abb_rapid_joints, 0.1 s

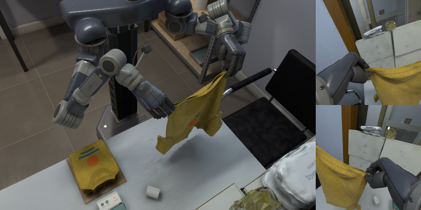R joints 41 77 -38 112 63 -89 54, 501 -114 394, 24 49 -84, 95 4 30, 0, tips 17 49 120, 22 60 126, 4 55 124, -12 52 122, -28 54 109. L joints 45 92 -42 112 62 -89 65, 499 125 441, 39 -38 -84, -92 -8 -39, 0, tips 15 -46 122, 17 -58 125, 4 -54 123, -12 -51 122, -27 -53 109. Torso joints 504. Base. Camera 875 -441 1070, -48 36 -80, 52 85 7
T_ROB_R: MoveAbsJ [41.1,76.6,-38.0,111.5,63.3,-88.8,53.7], vmax, fine, tool0;
T_ROB_R: g_MoveTo 0.0;
T_ROB_R: Set_thumb [17.1,49.3,119.9];
T_ROB_R: Set_index [21.8,59.8,125.9];
T_ROB_R: Set_middle [3.5,54.6,123.6];
T_ROB_R: Set_ring [-12.1,52.0,121.9];
T_ROB_R: Set_little [-27.8,54.1,109.3];
T_ROB_L: MoveAbsJ [45.1,91.6,-41.6,112.5,62.5,-89.0,65.1], vmax, fine, tool0;
T_ROB_L: g_MoveTo 0.0;
T_ROB_L: Set_thumb [14.7,-46.1,121.6];
T_ROB_L: Set_index [16.7,-57.8,125.5];
T_ROB_L: Set_middle [4.1,-54.2,123.5];
T_ROB_L: Set_ring [-12.3,-50.8,121.7];
T_ROB_L: Set_little [-27.1,-52.6,109.1];
Set_torso [504.4];
Set_base [0.0,0.0,0.0];

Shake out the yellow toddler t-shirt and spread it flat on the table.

T_ROB_R: MoveAbsJ [40.3,82.4,-38.1,111.8,61.2,-91.0,58.4], vmax, fine, tool0;
T_ROB_R: Set_thumb [19.3,68.4,109.3];
T_ROB_R: Set_index [19.9,39.4,117.6];
T_ROB_R: Set_middle [4.4,49.5,121.0];
T_ROB_R: Set_ring [-12.1,51.9,121.9];
T_ROB_R: Set_little [-27.6,54.9,109.3];
T_ROB_L: MoveAbsJ [45.5,91.8,-41.0,112.2,63.0,-89.1,64.5], vmax, fine, tool0;
T_ROB_L: Set_thumb [18.7,-70.6,108.3];
T_ROB_L: Set_index [19.6,-38.0,117.4];
T_ROB_L: Set_middle [4.0,-49.2,121.2];
T_ROB_L: Set_ring [-12.3,-51.4,121.7];
T_ROB_L: Set_little [-27.0,-52.5,109.1];
Set_base [0.0,0.1,0.0];
